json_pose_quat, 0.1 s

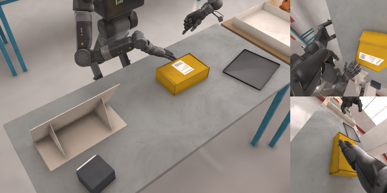R 359 -3 106, 3 5 -100, 37 93 6, 26, tips 56 104 74, 27 143 97, 9 145 110, -17 145 97, -40 123 85. L 368 219 229, 26 -93 -26, 76 3 65, 39, tips 15 -9 124, 15 -84 125, 6 -43 74, -10 -40 66, -22 -39 60. Base. Camera 1243 -844 1117, -52 44 -73, 64 77 1
{"right": {"position": [0.359, -0.003, 0.106], "rotation": [0.008, 0.187, 0.982, 0.028], "gripper": 0.026, "thumb": [0.056, 0.104, 0.074], "index": [0.027, 0.143, 0.097], "middle": [0.009, 0.145, 0.110], "ring": [-0.017, 0.145, 0.097], "little": [-0.040, 0.123, 0.085]}, "left": {"position": [0.368, 0.219, 0.229], "rotation": [0.584, 0.678, 0.415, -0.166], "gripper": 0.039, "thumb": [0.015, -0.009, 0.124], "index": [0.015, -0.084, 0.125], "middle": [0.006, -0.043, 0.074], "ring": [-0.010, -0.040, 0.066], "little": [-0.022, -0.039, 0.060]}, "base": [0.000, 0.000, 0.000]}

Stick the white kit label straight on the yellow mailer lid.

{"right": {"position": [0.355, -0.045, 0.129], "rotation": [0.008, 0.191, 0.981, 0.028], "gripper": 0.029, "thumb": [0.056, 0.104, 0.075], "index": [0.026, 0.144, 0.098], "middle": [0.005, 0.152, 0.103], "ring": [-0.017, 0.144, 0.097]}, "left": {"position": [0.367, 0.218, 0.229], "rotation": [0.583, 0.679, 0.415, -0.166], "index": [0.015, -0.085, 0.125], "ring": [-0.010, -0.040, 0.065], "little": [-0.021, -0.039, 0.060]}}
